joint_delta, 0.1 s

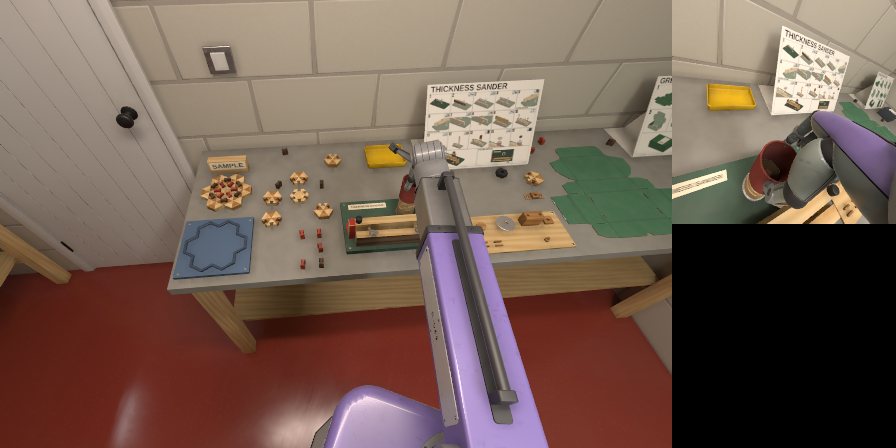R joints -18 91 105 -16 -56 47, 728 197 168, 6 20 -98, 94 -35 -2, 29, tips 15 12 122, 16 80 123, 7 32 71, -8 28 65, -17 30 57. Torso joints 696. Base. Camera 27 197 828, 57 20 -80, 33 -94 0

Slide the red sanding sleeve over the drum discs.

R500496500499504501485t501516498i501485499m500500501r500500499l500500501 B500500500
